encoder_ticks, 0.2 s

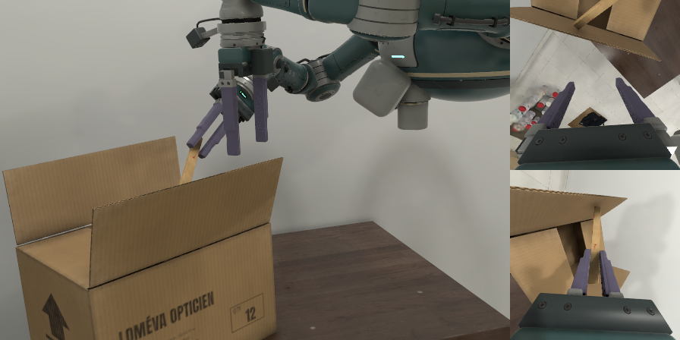R joints 35 47 -38 117 -133 58 -56, 450 -122 388, 67 43 -60, 64 6 77, 17. L joints 92 13 -78 70 88 -101 -163, 398 55 425, 0 -2 -100, -65 -76 2, 80. Torso joints 842. Camera 576 894 590, -21 -95 -24, -97 23 -6
2451,2585,1620,3378,533,2711,1415,17,3095,2194,1162,2843,3053,895,192,80,842

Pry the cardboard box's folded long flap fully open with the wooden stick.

2372,2560,1609,3398,465,2645,1447,0,3095,2194,1162,2844,3052,895,193,80,842
